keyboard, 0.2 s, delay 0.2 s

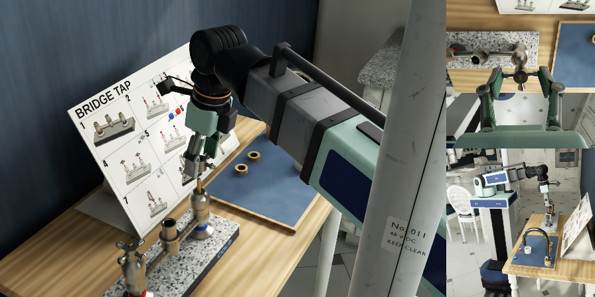R -39 518 742, -14 99 9, 48 -1 88, 58. Camera 724, 0 55 83, 100 0 0

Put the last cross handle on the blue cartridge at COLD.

> x10
